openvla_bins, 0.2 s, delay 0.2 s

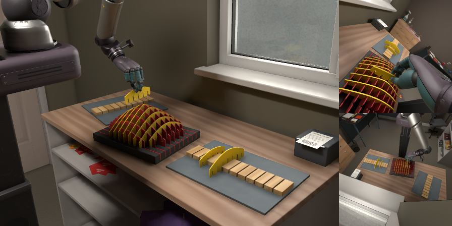R -128 -96 1401, 17 95 26, 73 6 -68, 0, tips 15 40 124, 24 53 125, 6 54 125, -10 42 56, -22 42 51. Base. Camera 632, -4 -93 -37

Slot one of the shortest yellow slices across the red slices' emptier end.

112 147 150 129 126 129 0 128 128 128 128 128 128 128 128 128 128 128 128 128 128 128 128 128 128
